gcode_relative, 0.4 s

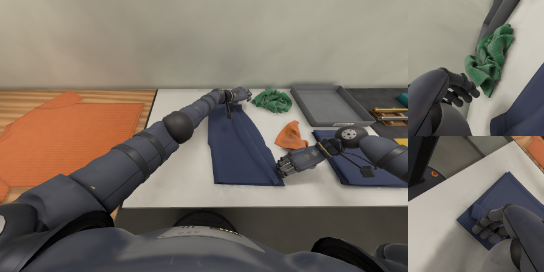R 360 -327 24, -1 0 -100, -33 95 1, 60, tips 14 10 124, 21 85 125, 4 85 125, -12 85 122, -28 87 109. L 754 -146 41, 53 -23 -81, -26 87 -42, 59, tips 15 -10 124, 21 -84 125, 4 -84 125, -13 -84 122, -28 -87 109. Base. Head 6 54. Camera 122 7 563, 58 6 -81, 10 -100 0

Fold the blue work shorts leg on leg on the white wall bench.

T1 G91 G1 X0.0 Y0.0 Z0.0 A0.0 B0.0 C0.0 S60.1
T2 G91 G1 X1.0 Y0.8 Z0.5 A0.0 B0.0 C0.0 S59.3
